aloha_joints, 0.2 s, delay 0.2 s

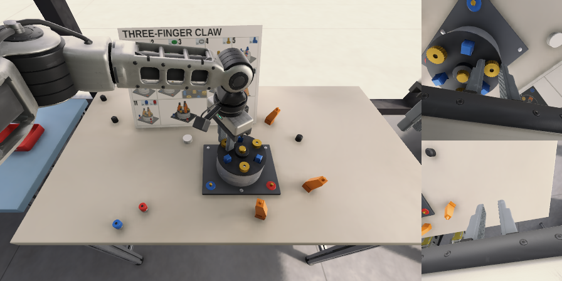R joints 95 80 -92 99 -88 93 18, 399 -437 192, -1 0 -100, 1 -100 0, 22. L joints 86 5 -100 82 88 -79 -160, 428 -41 94, 0 0 -100, 85 53 0, 24. Torso joints 479. Base. Head 0 52. Camera 115 0 495, 62 0 -78, 0 -100 0
[1.503, 0.093, -1.752, 1.433, 1.530, -1.376, -2.800, 0.22, 1.656, 1.395, -1.608, 1.725, -1.544, 1.620, 0.321, 0.20, 0.479, 0.000, 0.000, 0.000, -0.001, 0.902]

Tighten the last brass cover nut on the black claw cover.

[1.501, 0.091, -1.750, 1.425, 1.530, -1.380, -2.855, 0.31, 1.655, 1.394, -1.608, 1.724, -1.544, 1.620, 0.321, 0.20, 0.479, 0.000, 0.000, 0.000, -0.001, 0.901]
